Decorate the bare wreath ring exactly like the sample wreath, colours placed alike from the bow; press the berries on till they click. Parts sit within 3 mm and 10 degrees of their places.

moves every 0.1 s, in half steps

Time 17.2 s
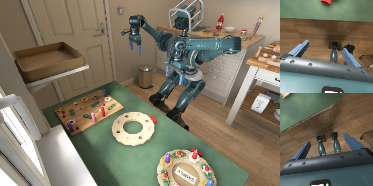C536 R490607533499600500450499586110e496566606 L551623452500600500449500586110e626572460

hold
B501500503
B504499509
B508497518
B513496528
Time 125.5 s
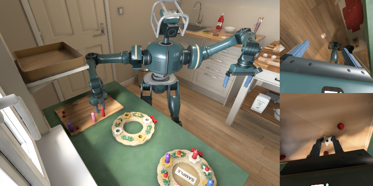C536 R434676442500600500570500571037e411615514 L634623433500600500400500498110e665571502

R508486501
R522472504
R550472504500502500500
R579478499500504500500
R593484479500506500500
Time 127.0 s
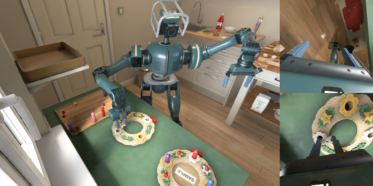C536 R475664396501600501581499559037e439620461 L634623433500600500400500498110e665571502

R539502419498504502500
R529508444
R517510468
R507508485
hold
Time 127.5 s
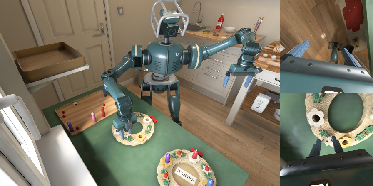C536 R482665383500600500582500557037e453619452 L634623433500600500400500498110e665571502

hold
hold
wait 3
R500502500
R500504500
R500506500
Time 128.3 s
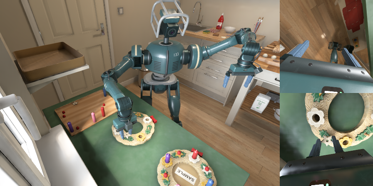C536 R482666383500600500582500557037e453620452 L634623433500600500400500498110e665571502

R502508500
R502510500
R500512500
R500512500
R498514500
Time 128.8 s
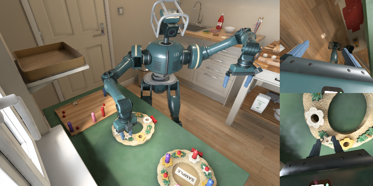C536 R482669383500600500582500558037e453621452 L634623433500600500400500498110e665571502

R500510500
R500510500
R500508500
hold
hold
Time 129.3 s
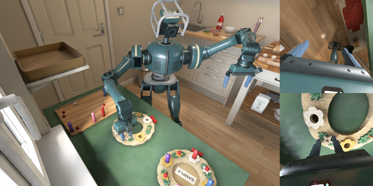C536 R482670383500600500582500557037e453622452 L634623433500600500400500498110e665571502

R500502500500502500510
hold
R500500500500500500500
hold
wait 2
R496486501
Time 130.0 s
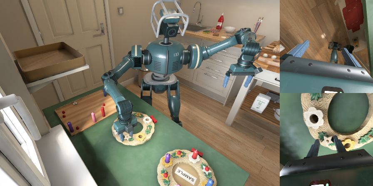C536 R482671383500600500582500557047e453622452 L634623433500600500400500498110e665571502

R489474506500500500503
R464470521
R439474537
R417482547500498500500
R410492554500496500500
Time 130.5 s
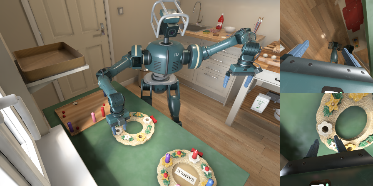C536 R470664390500600499582501558050e441620459 L634623433500600500400500498110e665571502

R408498556502496498500
R406500558502496500500
R406502558500496500500
R408502558500496500500
R407502560502496500500
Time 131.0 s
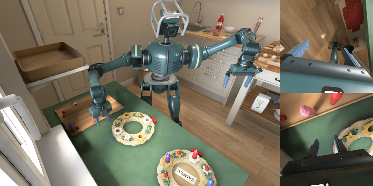C536 R445664405500600500580500561050e424619477 L634623433500600500400500498110e665571502

R411502561502496500500
R413502565500496500500
R414502567500496500500
R416500571500496500500
R419502572502496500500
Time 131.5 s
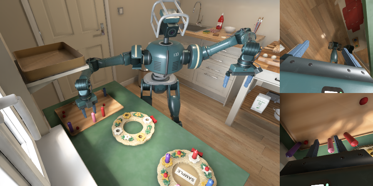C536 R422665423500600500577500564050e414617498 L634623433500600500400500498110e665571502

R421502574502494500500
R423502575
R425500577500496500500
R424502579500496500500
R424504581500496500500
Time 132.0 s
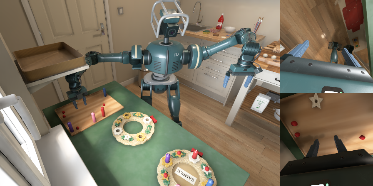C536 R401666443500600500574500567050e411612518 L634623433500600500400500498110e665571502

R426506579
R434508572502498500500e502492551
R444512560
R461514540
R478514525
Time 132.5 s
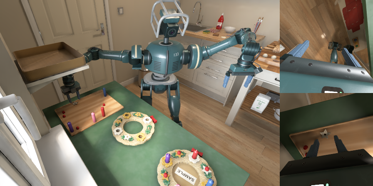C536 R385668460500600500573499568050e412610530 L634623433500600500400500498110e665571502

R491508509
R498504502
hold
R500500500
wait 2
R502508498
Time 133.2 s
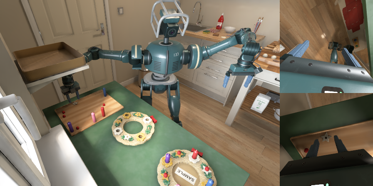C536 R383670462500600500573500568050e412609531 L634623433500600500400500498110e665571502

R505518497
R503524496
R502526498
R500522500
R500514500
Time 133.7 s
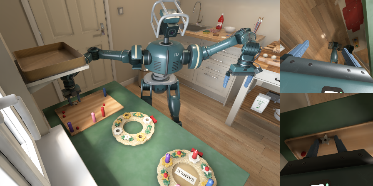C536 R384676461500600500573499568050e412609530 L634623433500600500400500498110e665571502

R500506500
hold
hold
hold
R500500500500500500480
hold
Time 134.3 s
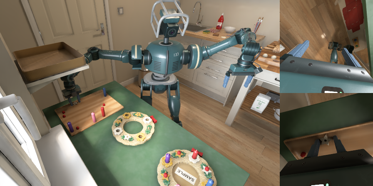C536 R384676461500600500573500568042e412609530 L634623433500600500400500498110e665571502

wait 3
R500500500500500500492
hold
hold
R500486500
R506472499
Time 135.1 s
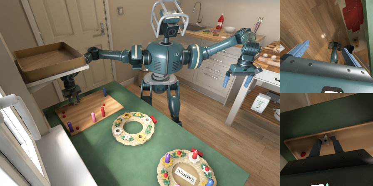C536 R384675461500600500573499568037e412609530 L634623433500600500400500498110e665571502

R532466493
R561470486
R584476479500504500500
R599482477500508500500
R605488478500510500500e499506496
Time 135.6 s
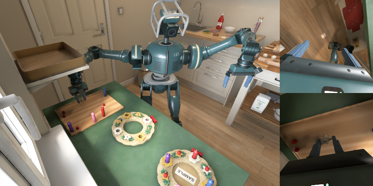C536 R401668457499600500575500566037e412608532 L634623433500600500400500498110e665571502

R605492476498510498500e498508488
R605494475498510498500e496510475
R607496477500510498500
R607496477500512498500
R603496474500512498500
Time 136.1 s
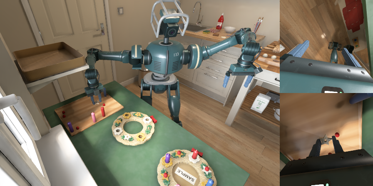C536 R429666451500600500581500558037e411611525 L634623433500600500400500498110e665571502

R604496470500512500500
R603496464500512500500
R600496459500512498500
R596494455500510498500
R595494449500510500500e525514399
